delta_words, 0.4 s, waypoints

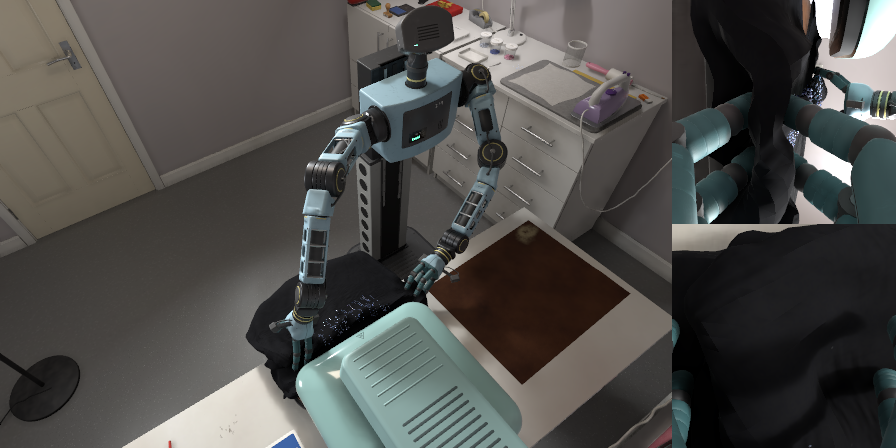R -213 1151 569, -34 92 -17, -46 -1 89, 112, tips 18 -66 131, 19 66 131, -19 65 132, -19 -66 131. L 152 1155 742, -70 19 -69, -13 -98 -14, 0, tips 18 0 128, 19 -16 129, -19 -18 130, -19 0 128. Camera 1991, -6 74 67, 100 7 0

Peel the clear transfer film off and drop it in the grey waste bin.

R left 1 down 2 near 3 tipaway 1t500501501i500500500m500498501r500510504 L down 1 near 1 tipaway 0 close 1t500485491i500528485m500529484r500475482
